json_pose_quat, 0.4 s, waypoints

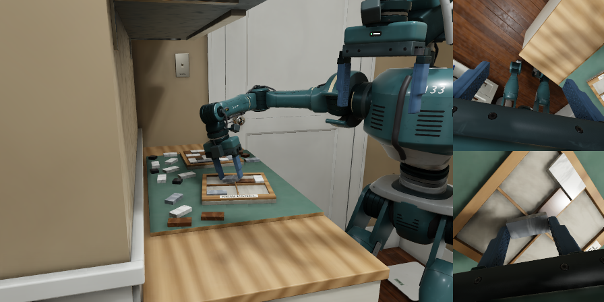R 363 -413 52, -21 17 -96, -35 91 24, 59. L 480 96 335, 0 0 -100, 0 -100 0, 110. Base. Camera 1024 361 398, -62 -74 -25, -77 64 -1
{"right": {"position": [0.363, -0.413, 0.052], "rotation": [0.088, 0.190, -0.972, -0.106], "gripper": 0.059}, "left": {"position": [0.480, 0.096, 0.335], "rotation": [0.000, -1.000, 0.000, 0.000], "gripper": 0.110}, "base": [0.000, 0.000, 0.000]}

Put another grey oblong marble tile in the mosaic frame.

{"right": {"position": [0.364, -0.414, 0.056], "rotation": [0.092, 0.189, -0.972, -0.104], "gripper": 0.051}}
